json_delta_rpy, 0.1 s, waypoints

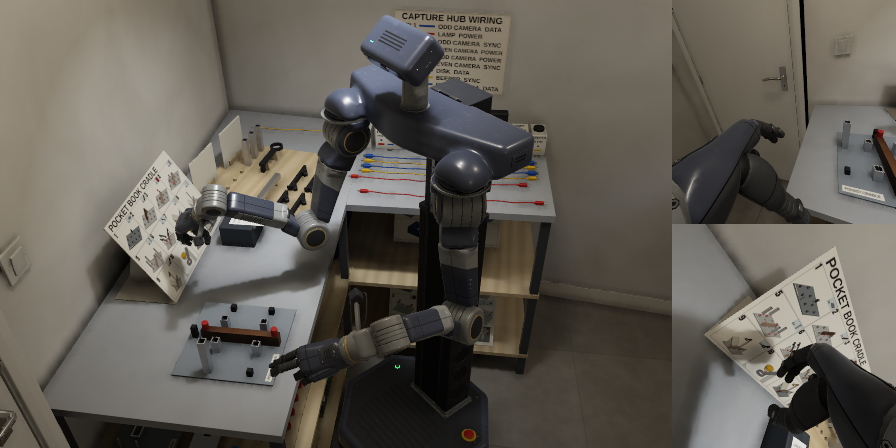R 470 -423 158, -30 -26 -92, 68 -74 -1, 38, tips 15 20 124, 24 73 125, 7 73 125, -10 40 66, -22 39 60. L 502 175 198, 15 -58 -80, -95 15 -28, 96, tips 15 12 123, 23 -106 124, 6 -106 125, -10 -40 66, -21 -39 60. Base. Camera 925 1011 1260, -44 -67 -60, -82 57 -5

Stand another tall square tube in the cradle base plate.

{"right": {"position": {"x": -66.8, "y": -107.5, "z": 0.2}, "rotation": {"roll": -2.7, "pitch": 2.7, "yaw": -1.6}, "grip": 0.39, "thumb": {"thumb_x": 0.2, "thumb_y": 0.0, "thumb_z": 0.0}, "index": {"index_x": 0.0, "index_y": 0.3, "index_z": -0.1}, "middle": {"middle_x": 0.0, "middle_y": 0.1, "middle_z": 0.0}, "ring": {"ring_x": 0.0, "ring_y": 0.0, "ring_z": -0.3}, "little": {"little_x": 0.1, "little_y": 1.1, "little_z": -1.3}}, "left": {"rotation": {"roll": 0.2, "pitch": -0.2, "yaw": -0.1}, "thumb": {"thumb_x": 0.0, "thumb_y": -0.3, "thumb_z": 0.1}, "index": {"index_x": -0.6, "index_y": -0.1, "index_z": 0.0}, "middle": {"middle_x": -0.5, "middle_y": 0.0, "middle_z": 0.0}, "ring": {"ring_x": -0.1, "ring_y": -0.2, "ring_z": -0.1}, "little": {"little_x": -0.4, "little_y": -0.2, "little_z": 0.6}}, "base": {"forward": 0.3, "left": -0.3, "turn_left": 0.0}}
